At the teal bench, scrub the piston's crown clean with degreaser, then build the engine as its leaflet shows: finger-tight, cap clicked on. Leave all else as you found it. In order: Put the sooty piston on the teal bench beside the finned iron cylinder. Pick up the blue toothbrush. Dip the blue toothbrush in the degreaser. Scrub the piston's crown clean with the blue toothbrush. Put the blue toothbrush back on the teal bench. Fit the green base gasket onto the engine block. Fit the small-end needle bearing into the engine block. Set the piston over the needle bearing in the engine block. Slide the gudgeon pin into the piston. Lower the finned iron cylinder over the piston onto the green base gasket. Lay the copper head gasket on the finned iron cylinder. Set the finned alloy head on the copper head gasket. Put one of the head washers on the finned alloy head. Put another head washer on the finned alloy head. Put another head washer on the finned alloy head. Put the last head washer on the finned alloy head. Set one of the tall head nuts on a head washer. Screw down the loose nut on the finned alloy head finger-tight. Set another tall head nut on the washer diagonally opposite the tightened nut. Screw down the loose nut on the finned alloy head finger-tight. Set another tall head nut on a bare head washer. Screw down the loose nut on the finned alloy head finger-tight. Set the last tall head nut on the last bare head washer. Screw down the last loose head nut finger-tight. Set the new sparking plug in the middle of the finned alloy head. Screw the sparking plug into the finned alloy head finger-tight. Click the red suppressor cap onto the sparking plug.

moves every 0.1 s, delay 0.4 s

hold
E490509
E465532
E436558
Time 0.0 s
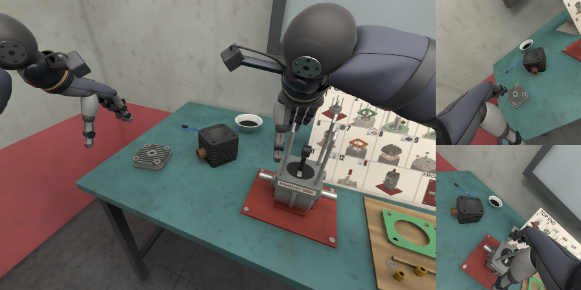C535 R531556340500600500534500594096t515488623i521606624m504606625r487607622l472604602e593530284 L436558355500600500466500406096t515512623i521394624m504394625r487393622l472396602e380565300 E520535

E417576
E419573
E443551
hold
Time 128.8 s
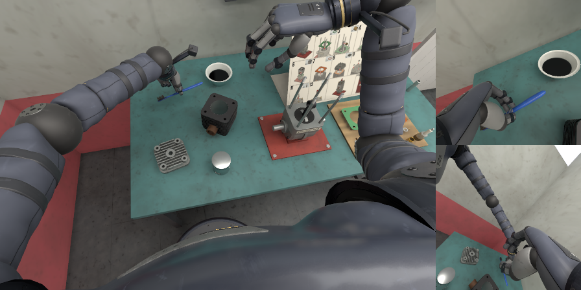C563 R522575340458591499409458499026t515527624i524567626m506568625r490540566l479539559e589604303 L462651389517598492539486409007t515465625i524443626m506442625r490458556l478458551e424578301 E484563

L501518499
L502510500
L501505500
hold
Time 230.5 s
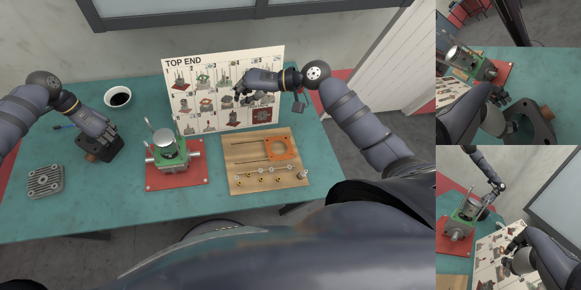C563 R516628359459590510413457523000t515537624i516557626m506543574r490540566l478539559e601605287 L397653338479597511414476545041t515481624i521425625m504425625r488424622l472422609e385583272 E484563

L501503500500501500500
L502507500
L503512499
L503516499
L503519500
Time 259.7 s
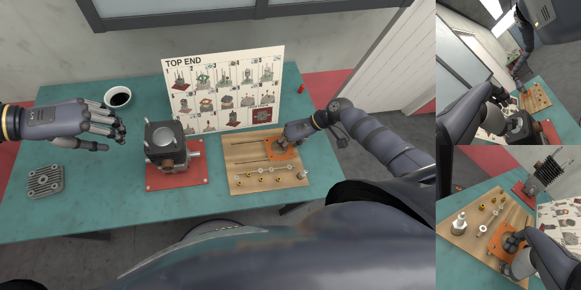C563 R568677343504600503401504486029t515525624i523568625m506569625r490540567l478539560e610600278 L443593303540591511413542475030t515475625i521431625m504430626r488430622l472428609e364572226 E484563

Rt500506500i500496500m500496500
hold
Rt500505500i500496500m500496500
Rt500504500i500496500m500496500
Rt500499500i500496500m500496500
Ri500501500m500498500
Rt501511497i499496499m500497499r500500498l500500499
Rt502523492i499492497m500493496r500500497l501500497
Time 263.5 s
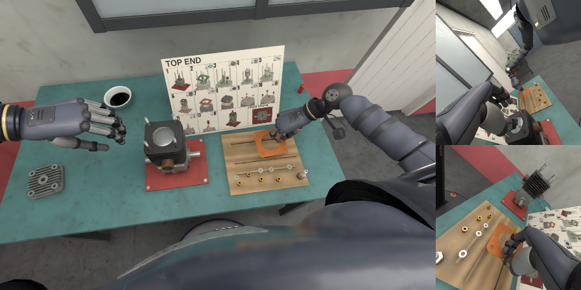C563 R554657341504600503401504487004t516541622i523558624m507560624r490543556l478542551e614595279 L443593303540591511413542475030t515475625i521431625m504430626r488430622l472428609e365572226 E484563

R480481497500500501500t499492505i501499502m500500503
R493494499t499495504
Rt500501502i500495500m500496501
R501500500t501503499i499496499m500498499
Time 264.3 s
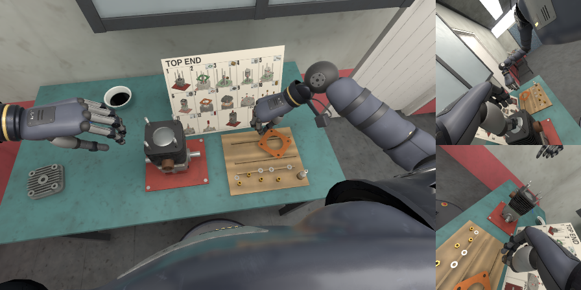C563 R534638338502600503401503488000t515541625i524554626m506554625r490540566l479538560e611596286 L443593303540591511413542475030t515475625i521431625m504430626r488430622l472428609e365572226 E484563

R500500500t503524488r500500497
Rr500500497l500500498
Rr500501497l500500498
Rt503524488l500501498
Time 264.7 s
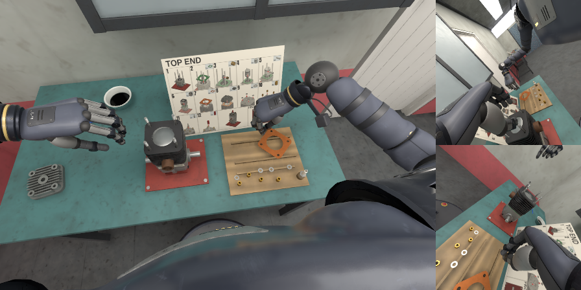C563 R535638338502600503401502488000t516546623i524551625m507551624r490540563l479539557e611596286 L443593303540591511413542475030t515475625i521431625m504430626r488430622l472428609e365572226 E484563

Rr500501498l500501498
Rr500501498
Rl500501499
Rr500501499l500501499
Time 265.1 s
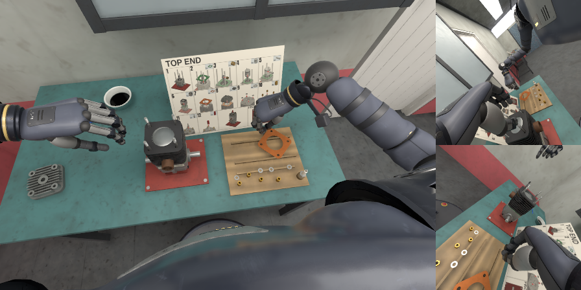C563 R534638338502600503401502488000t516545623i522552625m508550624r490540560l479539554e611596286 L443593303540591511413542475030t515475625i521431625m504430626r488430622l472428609e364572226 E484563

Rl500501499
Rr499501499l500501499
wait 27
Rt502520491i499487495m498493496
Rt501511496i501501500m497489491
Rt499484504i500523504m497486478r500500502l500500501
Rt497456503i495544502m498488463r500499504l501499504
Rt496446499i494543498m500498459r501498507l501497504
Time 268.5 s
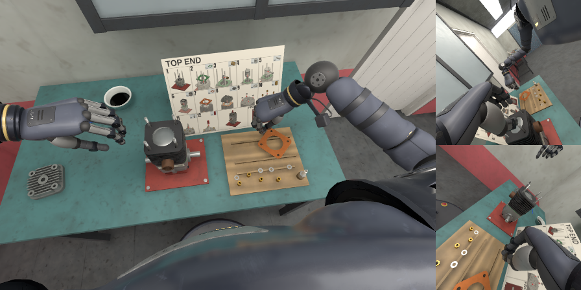C563 R534638338502600503401502488000t516545623i522552625m508550624r489543556l478542551e611596286 L443593303540591511413542475030t515475625i521431625m504430626r488430622l472428609e364572226 E484563

Rt499461496m501505476r500499504l501498506
Rt501480496i495515496r500500502
Rm501502497r500500502l500500503
Rm501502497l500500502
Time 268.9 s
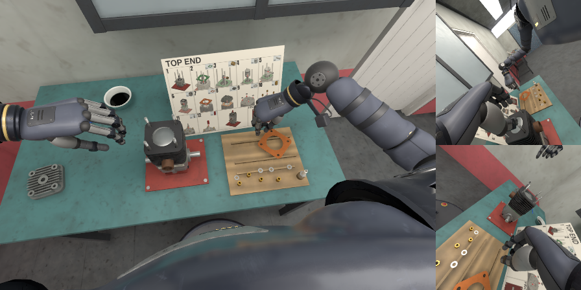C563 R534638338502600503401502488012t515529627i523575629m505537601r490542558l478541552e611596286 L443593303540591511413542475030t515475625i521431625m504430626r488430622l472428609e364572226 E484563

Rr500500502
Rr500500502
hold
Rr500499501
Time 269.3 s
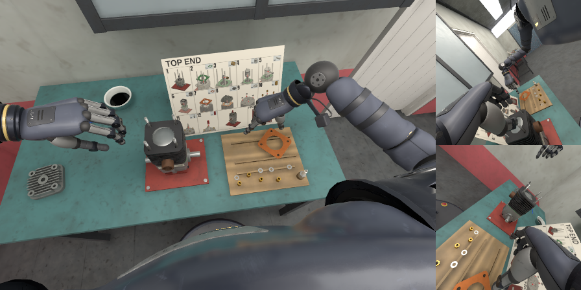C563 R534638338502600503401502488069t515489623i516605624m506542577r490541563l479539558e611596286 L443593303540591511413542475030t515475625i521431625m504430626r488430622l472428609e364572226 E484563

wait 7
R507508501499506499500t500504501i499495501
R515517502497512499500t500514501i499485501
R525528503496519500500t500515500i500484498
R532536504495525500500t500512496i500487492
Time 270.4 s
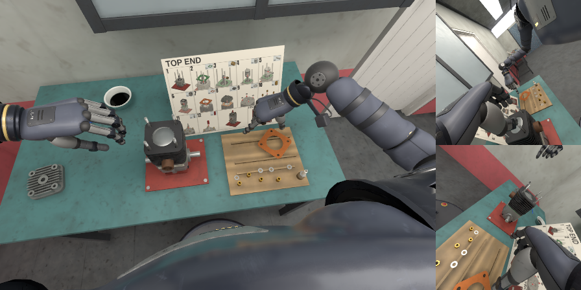C563 R534638338502600503401502488071t515488623i515606624m507544574r490540566l478539559e611596286 L443593303540591511413542475030t515475625i521431625m504430626r488430622l472428609e364572226 E484563

R536540504494527499500t500510491i501487483
R536540505494528499500t501511484i501489486
R535540505494528499500t501509487i502490492
R534540504494527499500t501511491i501492498
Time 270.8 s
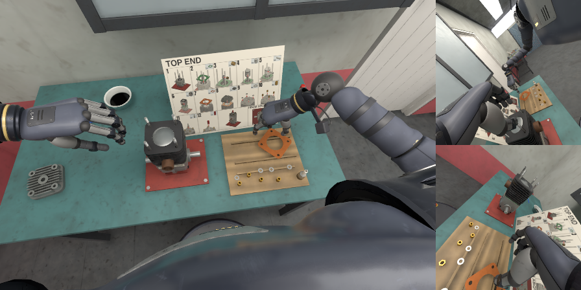C563 R542647339503600498400503509048t515503624i515589623m507544574r490540566l478539560e613596281 L443593303540591511413542475030t515475625i521431625m504430626r488430622l472428609e365572226 E484563

R525534503496520499500t501509497
R515525502498511499500t500503499i501496499
R506513501499505500500t500508497i502489496m500500498r500500498l501500498
Rt500501500i500500501m499500500r500501500l501500500
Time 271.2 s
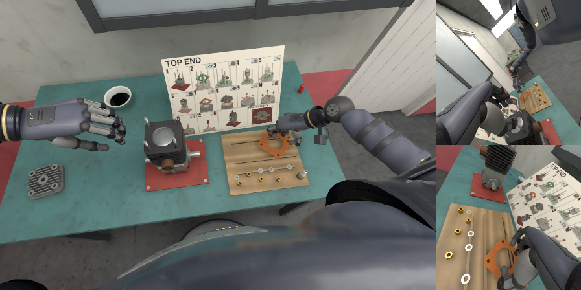C563 R557664340501599487412507548028t516516608i516574608m507544574r490540566l478539560e615597270 L443593303540591511413542475030t515475625i521431625m504430626r488430622l472428609e365572226 E484563

R500500500t500501500i499503501r500500501
Rm500500501r500500501l500500501
hold
hold
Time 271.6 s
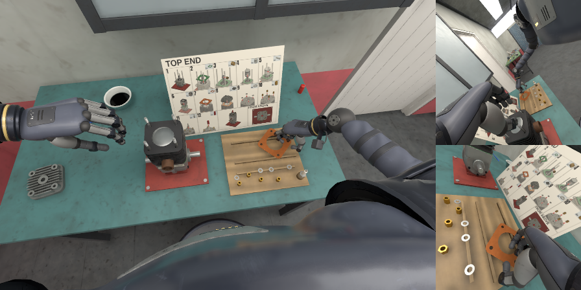C563 R563673341498599483421509561014t516525605i518564605m507544573r490540565l479539559e613600267 L443593303540591511413542475030t515475625i521431625m504430626r488430622l472428609e364572226 E484563

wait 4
R500500501
hold
R500500500
hold
R500503500
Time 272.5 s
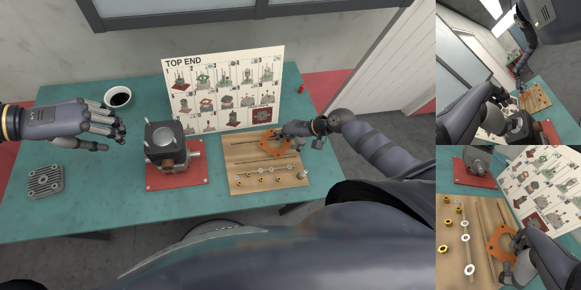C563 R563673341498599483421509561017t516524606i517570607m506544574r490540566l479539560e613600267 L443593303540591511413542475030t515475625i521431625m504430626r488430622l472428609e364572226 E484563

R499508499
R499513499501500500500
R499515500
R500514500
R500509500
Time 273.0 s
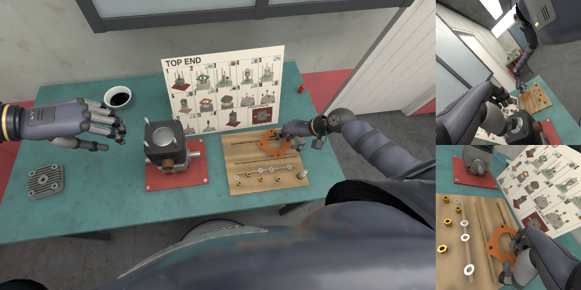C563 R563673341498599483421509561017t516524606i517570607m506544574r490540566l479539560e613600267 L443593303540591511413542475030t515475625i521431625m504430626r488430622l472428609e364572226 E484563

R500505500
hold
hold
hold
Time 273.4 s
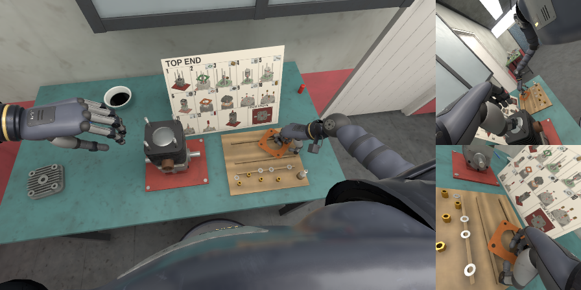C563 R563679341498599484421508561017t516524606i517570607m506544574r490540566l479539560e611603267 L443593303540591511413542475030t515475625i521431625m504430626r488430622l472428609e364572226 E484563

Rt501504500i500495500
hold
Rt501504500i501495500
Ri500495500
Rt500502500i500495500
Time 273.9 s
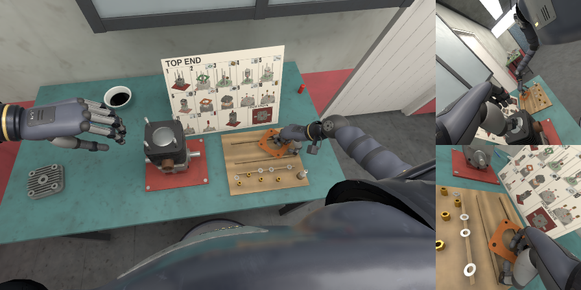C563 R563680341498599484421508561017t516524606i517569607m506544574r490540566l479539560e610603267 L443593303540591511413542475030t515475625i521431625m504430626r488430622l472428609e364572226 E484563

Rt500502500i500495500
Rt500503500i501495500
Rt500501500i500499500
Rt500503498i500497498m500500499r500500499l500500499
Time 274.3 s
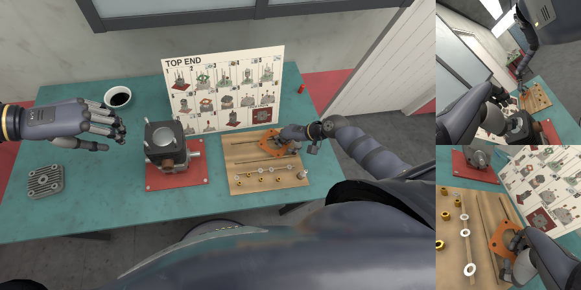C563 R563680341498599484421508561009t517529606i518563608m506544574r490540566l479539560e610603267 L443593303540591511413542475030t515475625i521431625m504430626r488430622l472428609e364572226 E484563

Rt501506497i501494496m500500497r500500497l500500497
Rt501509496i502491495l501500497
Rt501508496m500500497r500500497
Rt501509495i502490495m500500497r500500497l501501498
Rm500500497l500500498
Rm500500497r500500497l500500498
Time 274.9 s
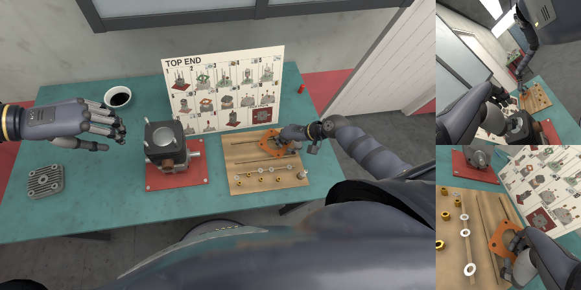C563 R563680341498599484421508561006t518531606i518561608m506544573r490540565l479539558e610603267 L443593303540591512413542475030t515475625i521431625m504430626r488430622l472428609e364572226 E484563

Rm500500497l500500498
Rm500500497r500501497l500501498
hold
Rm500500497r500501498l500501498
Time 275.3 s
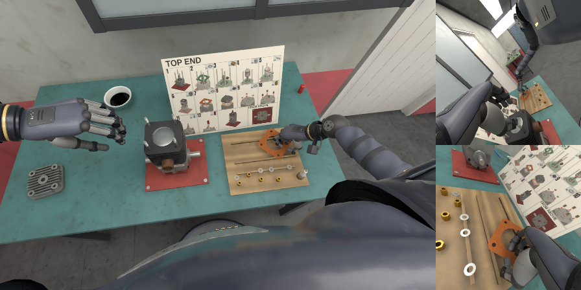C563 R563680341499599484421508561006t518531607i518561608m506544569r490540561l479540555e610603267 L443593303540591511413542475030t515475625i521431625m504430626r488430622l472428609e365572226 E484563

hold
R500498500
R500495500m500501499r499501499l500501499
R500491500
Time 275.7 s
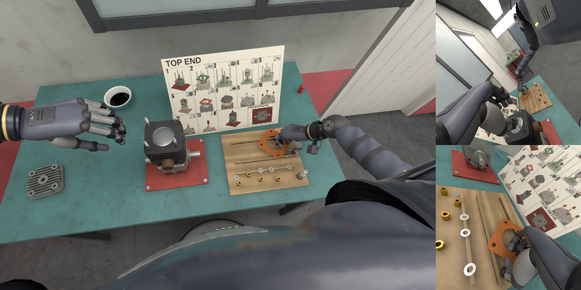C563 R563680341499599484421508561006t518531607i519561608m506544565r490541558l479540553e610603267 L443593303540591511413542475030t515475625i521431625m504430626r488430622l472428609e364572226 E484563

R500489500
R500488500t501508496r500502499
R500488500
R500490500
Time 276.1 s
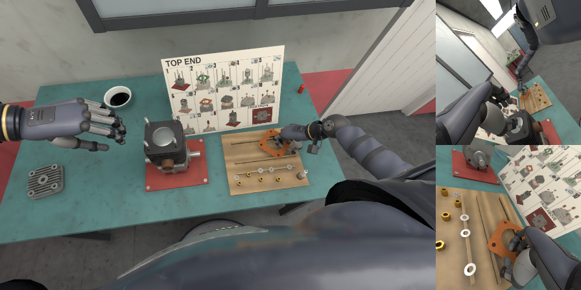C563 R563679341499599484421509561006t518532607i518561608m506544563r490541557l478541551e611603267 L443593303540591511413542475030t515475625i521431625m504430626r488430622l472428609e364572226 E484563

R500493500
R500497500
R500499500
hold
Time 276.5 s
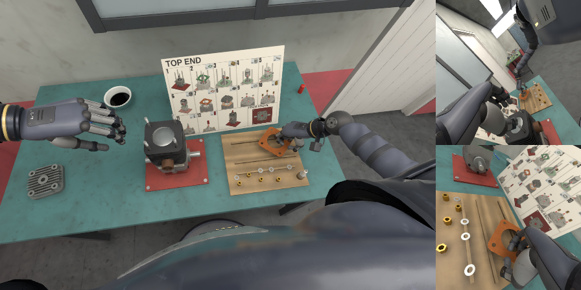C563 R563675341499599484421509561006t518532606i518561609m506545562r490543556l478542551e613601267 L443593303540591511413542475030t515475625i521431625m504430626r488430622l472428609e364572226 E484563

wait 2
R497496500
R493492499500498500500
R486486498500496500500
R481481497500495500500e499500504
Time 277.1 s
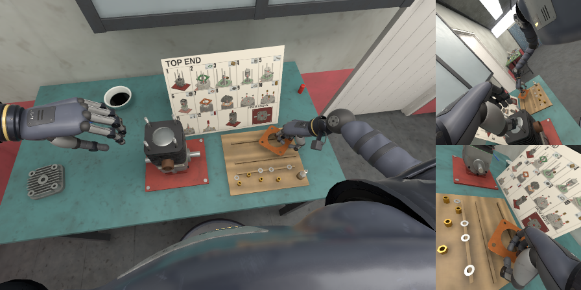C563 R563673341499599484421509561006t518532606i518561609m506545562r490543556l478542551e613600267 L443593303540591511413542475030t515475625i521431625m504430626r488430622l472428609e364572226 E484563

R478477497500495501500
R476475498500494501500
R476475497500494501500
R476476497500494501500
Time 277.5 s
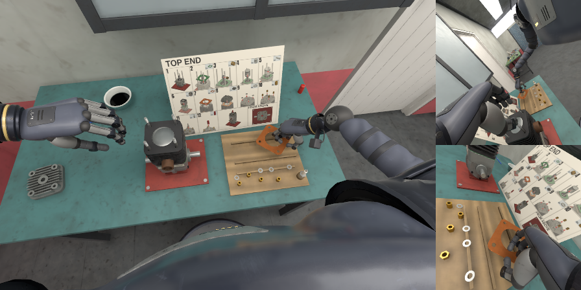C563 R559669340499599484419509558006t518532606i518561609m506545562r490543556l478542551e614599267 L443593303540591511413542475030t515475625i521431625m504430626r488430622l472428609e364572226 E484563

R477476497500494501500
R477475497500494501500
R476476496500494501500
R476476497500494500500
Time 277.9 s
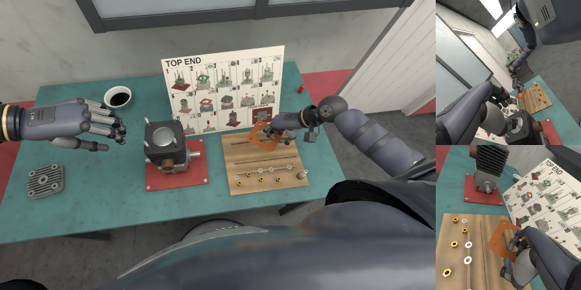C563 R549659339500599484414508551006t518532606i518561609m506545562r490543556l478542551e613599270 L443593303540591511413542475030t515475625i521431625m504430626r488430622l472428609e364572226 E484563

R476476497500494500500
R476476497500494501500
R475476496500494501500
R475476497500494501500
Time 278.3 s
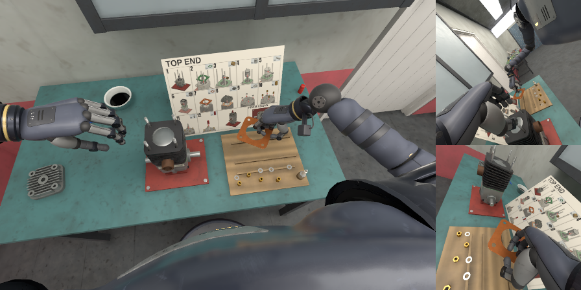C563 R539648338501599485410507543006t518532606i518561609m506545562r490543556l478542551e612599276 L443593303540591511413542475030t515475625i521431625m504430626r488430622l472428609e364572226 E484563

R475476497500493501500
R476477497500494501500
R476477497500494501500
R475476496500494501500
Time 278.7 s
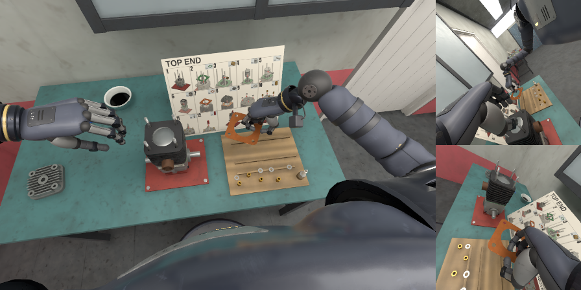C563 R528638336502599485406507534006t518532606i518561609m506545562r490543556l478542551e608601283 L443593303540591511413542475030t515475625i521431625m504430626r488430622l472428609e364572226 E484563

R475476496500494501500
R475477497500494501500
R476477497500494501500e475503522
R476476497500494501500e474502522
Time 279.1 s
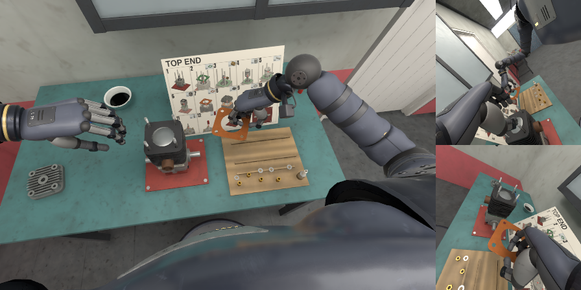C563 R518628335502599485403506525006t517532606i518561609m506545562r490543556l478542551e602602291 L443593303540591511413542475030t515475625i521431625m504430626r488430622l472428609e364572226 E484563

R476477496500494501500
R475478496500494500500
R474482496500494500500
R473486497500494501500
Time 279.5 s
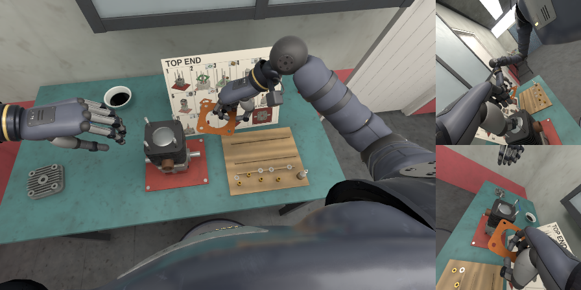C563 R507618334503599486401505516006t517532606i518561609m506545562r490543556l478542551e592603301 L443593303540591511413542475030t515475625i521431625m504430626r488430622l472428609e365572226 E484563

R471492496500494501500
R470497496500494501500
R468502496500494501500
R467505495500494501500
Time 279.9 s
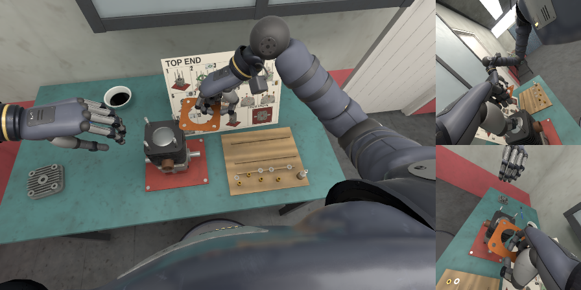C563 R496610332504599486400505508006t517532606i518561609m506545562r490543556l478542551e581602310 L443593303540591511413542475030t515475625i521431625m504430626r488430622l472428609e364572226 E484563

R467506495501494501500
R469507496501494501500
R474508497500495501500
R480510497500496501500
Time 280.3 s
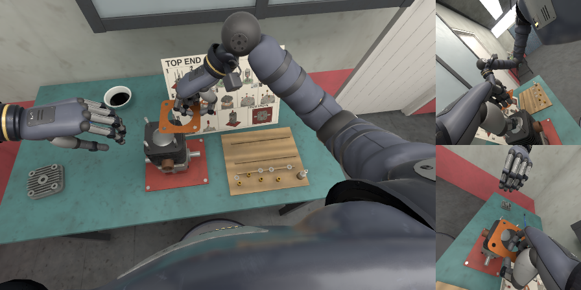C563 R483609330504599486400504498006t517532606i518561609m506545562r490543556l478542551e569602316 L443593303540591511413542475030t515475625i521431625m504430626r488430622l472428609e364572226 E484563

R490510498
R497509499
hold
R501502500i502489494
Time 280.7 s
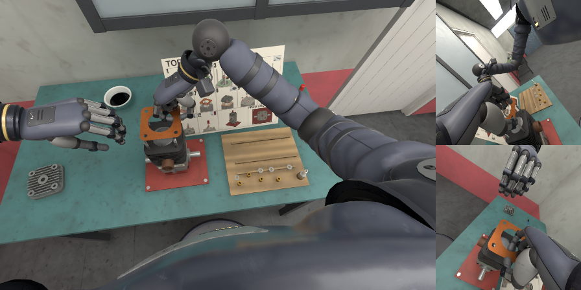C563 R471613329505599487401503490006t517532606i518561609m506545562r490543556l478542551e558603318 L443593303540591511413542475030t515475625i521431625m504430626r488430622l472428609e365572226 E484563

hold
hold
hold
hold
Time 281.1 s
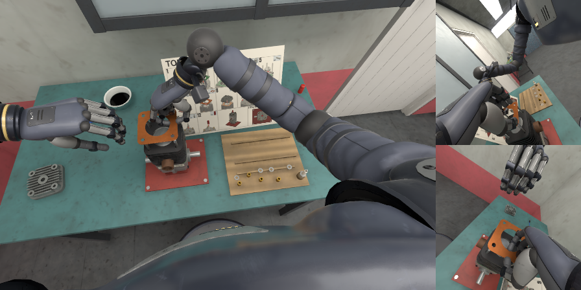C563 R469616329504599487401503489006t517532606i518561609m506545562r490543556l478542551e556604317 L443593303540591511413542475030t515475625i521431625m504430626r488430622l472428609e364572226 E484563

hold
R500501499501501500500
R500502499501503501500
R501503499501504501500
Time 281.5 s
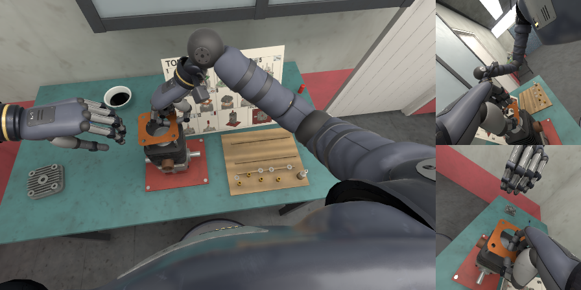C563 R469616329504599487401503489006t518532606i519560609m506545562r490543556l478542551e557604317 L443593303540591511413542475030t515475625i521431625m504430626r488430622l472428609e365572226 E484563

R501502500501504501500
R501502500501502501500
hold
hold
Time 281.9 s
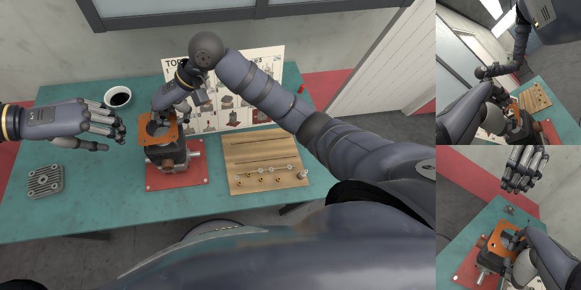C563 R469617328503599488400502492005t518532606i519560609m506545562r490543556l478542551e557604316 L443593303540591511413542475030t515475625i521431625m504430626r488430622l472428609e365572226 E484563

hold
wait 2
R500500500t502507497i501489493
R500502500501500501500
R500503500
